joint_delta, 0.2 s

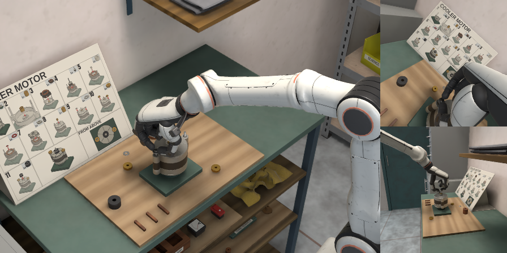R joints -1 6 111 -1 29 -17, 654 38 136, 1 0 -100, 100 9 1, 1, tips 24 50 155, 26 82 157, 9 63 96, -14 58 86, -30 57 77. Torso joints 411. Camera -165 944 1325, 46 -59 -67, -78 -63 2

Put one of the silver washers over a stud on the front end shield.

R500503504504492500499t501503498i501497498m500500500r500500500l501500500
